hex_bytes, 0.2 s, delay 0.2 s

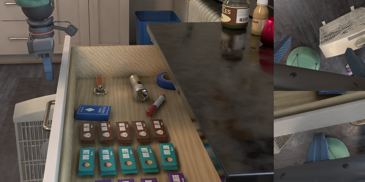R -246 452 1195, 9 100 1, 12 0 -99, 0. L -407 332 1820, 0 100 0, 86 0 -51, 110. Camera 558, 0 38 92, 100 -1 0

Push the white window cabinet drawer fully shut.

7FE7F87FC7FD7FA819FEE7FE7FC7FE800800800000
